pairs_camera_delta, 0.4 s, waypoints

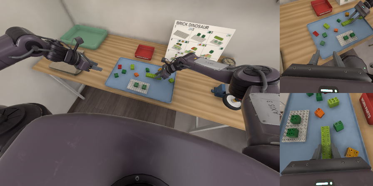R 133 -140 760, -59 22 77, 27 -85 45, 30. L -255 -159 564, 43 4 90, 67 66 -35, 44. Camera 634, 0 -46 -89

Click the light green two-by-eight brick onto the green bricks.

R: position x=-21 y=-7 z=-48 rotation rx=-0.1 ry=+0.3 rz=+0.4 grip=-30 | L: position x=+0 y=+0 z=+0
